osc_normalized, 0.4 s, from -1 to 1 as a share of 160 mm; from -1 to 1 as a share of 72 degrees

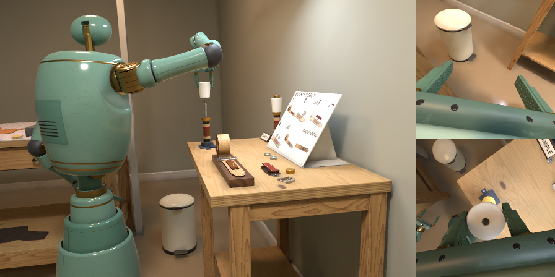R 525 -245 1171, 28 12 -95, 39 -92 0, 57. L 296 226 599, 81 -22 -54, -33 -94 -12, 110. Base. Camera -841 -1236 1201, 80 58 -17, 58 -81 -4

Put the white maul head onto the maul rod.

[0.044, 0.027, -0.089, 0.000, 0.000, 0.000, 0.17, 0.000, 0.000, 0.000, 0.000, 0.000, 0.000, -1.00, 0.000, 0.000, 0.000]
